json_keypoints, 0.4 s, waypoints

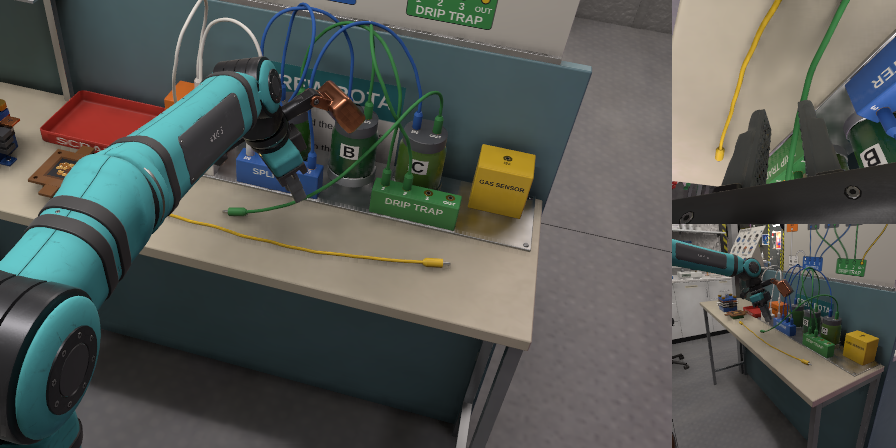R 762 90 120, 31 -21 -93, 57 82 0, 23. Camera -41 -331 860, 69 29 -67, 45 -89 7
{"arm": {"points": [725.5, 115.2, 231.5, 749.9, 72.5, 119.9, 774.6, 108.0, 120.1]}}

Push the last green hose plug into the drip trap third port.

{"arm": {"points": [757.3, 190.1, 208.1, 747.2, 161.3, 90.0, 786.0, 180.4, 90.0]}}
